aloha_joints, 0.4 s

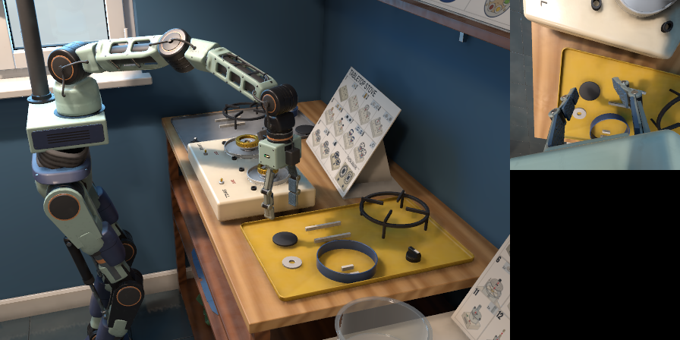R joints 34 76 -48 40 48 75 -3, 492 -527 918, 2 -3 -100, 87 49 1, 79. Torso joints 414. Base. Camera 50 -1770 1667, 26 86 -44, 96 -29 -1
[0.599, 1.319, -0.833, 0.698, 0.837, 1.307, -0.050, 0.57, 0.414, 0.000, 0.000, 0.000]

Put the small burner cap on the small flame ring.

[0.603, 1.304, -0.793, 0.820, 0.858, 1.083, -0.286, 0.57, 0.414, 0.000, 0.000, 0.000]
